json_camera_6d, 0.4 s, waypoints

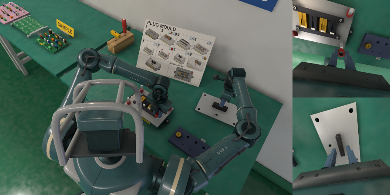R 408 25 1096, -1 62 78, 47 -69 55, 32. L 55 78 987, -3 61 79, 78 51 -37, 20. Base. Camera 944, 2 -61 -79
{"right": {"position": [0.408, 0.025, 1.096], "rotation": [-0.880, -0.380, 0.285, 0.475, -0.686, 0.552], "gripper": 0.032}, "left": {"position": [0.055, 0.078, 0.987], "rotation": [0.628, -0.603, 0.492, 0.778, 0.509, -0.369], "gripper": 0.020}, "base": [0.000, 0.000, 0.000]}

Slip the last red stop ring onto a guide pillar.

{"right": {"position": [0.408, 0.025, 1.096], "rotation": [-0.878, -0.381, 0.289, 0.478, -0.687, 0.547], "gripper": 0.032}, "left": {"position": [0.057, 0.086, 0.997], "rotation": [0.628, -0.605, 0.489, 0.778, 0.507, -0.371], "gripper": 0.000}, "base": [0.000, 0.000, 0.001]}
